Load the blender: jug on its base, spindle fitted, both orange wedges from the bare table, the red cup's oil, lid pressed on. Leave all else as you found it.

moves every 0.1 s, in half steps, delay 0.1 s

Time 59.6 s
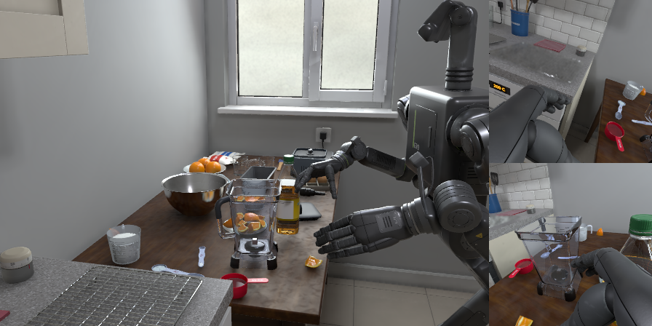C515 R559610588478568430403477509096t515488623i521606624m504606625r487607622l472604602e663610641 L553589458463563569591510540096t515512623i521394624m504394625r487393622l472396602e653611442

R498458501e502448514 L498458501e510450494
R498460501e502448514 L498460501e510450494
R498462501e502448514 L497460500e510452494
R497462500e500448516 L497462500e510452494
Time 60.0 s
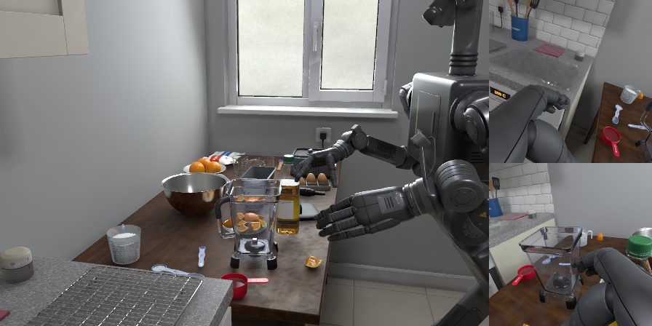C515 R559601588478568430403477509096t515488623i521606624m504606625r487607622l472604602e663599644 L553580458463563569591510540096t515512623i521394624m504394625r487393622l472396602e655600440

R497468500e503446516 L497468503e513454497
R498480501e503456516 L497480503e513464500
R498494501e503478510 Le509484498
hold
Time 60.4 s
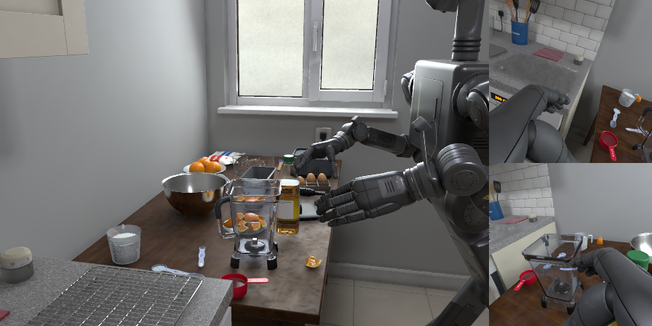C515 R559596588478568430403477509096t515488623i521606624m504606625r487607622l472604602e664590647 L553575458463563569591510540096t515512623i521394624m504394625r487393622l472396602e657592439

hold
hold
L497498500
R489494496503500500500t500505501i500495501m500494500r500495500l500496502
